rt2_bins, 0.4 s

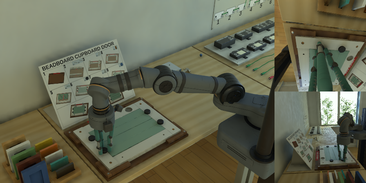R 411 543 832, 0 0 -100, 66 75 0, 29. Base. Camera -551 1122 1906, 64 -50 -58, -62 -79 0

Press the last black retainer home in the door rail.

0 128 128 123 127 128 128 176 128 128 128
